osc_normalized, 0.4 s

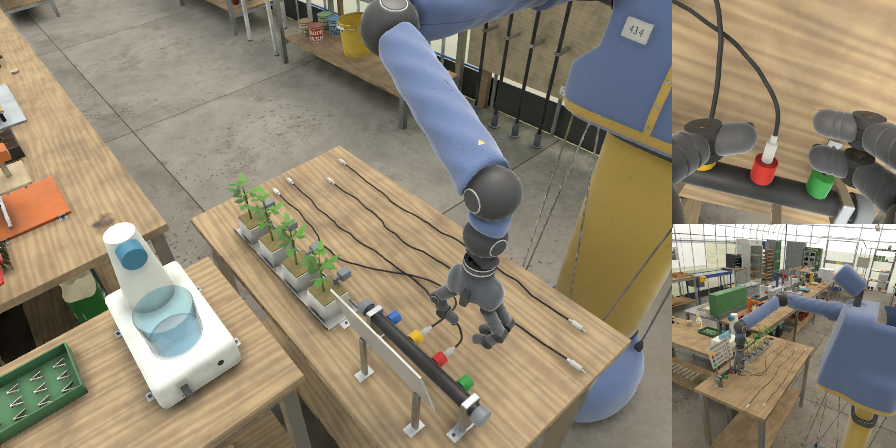R 759 80 979, 4 0 -100, -26 96 -1, 40, tips 0 -32 159, 15 30 160, -15 30 160. Base. Camera 1276 453 1849, -38 -63 -67, -81 58 -8

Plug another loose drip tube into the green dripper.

[-0.286, 0.133, 0.064, -0.015, 0.018, 0.435, 0.47, 0.000, 0.000, 0.000, 0.000, 0.000, 0.000, 0.000, 0.000, 0.000, 0.000, 0.000, 0.000]
